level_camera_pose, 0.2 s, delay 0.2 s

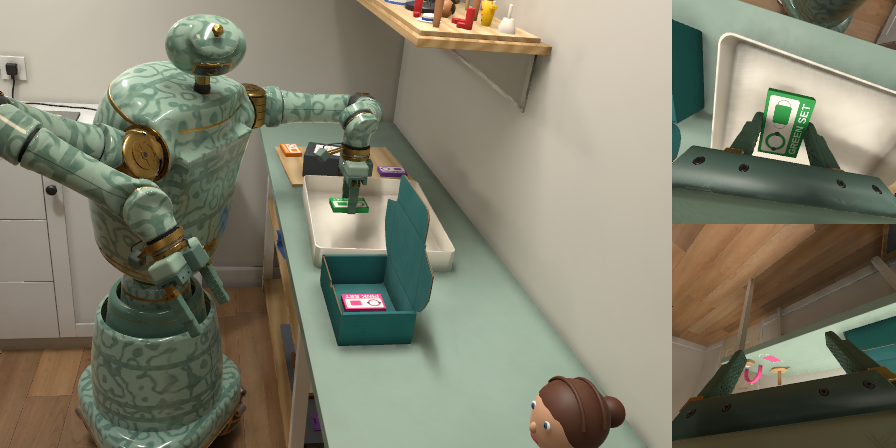R -156 649 935, 55 81 -20, 22 9 97, 110. L 95 662 1461, 0 100 1, -19 -1 98, 55. Base. Camera 784, 4 44 90, 100 -10 0
R461662484555581480522509597110 L524665615500600501481499598055 B500500500

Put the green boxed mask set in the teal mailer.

L524666589500600499482501598052
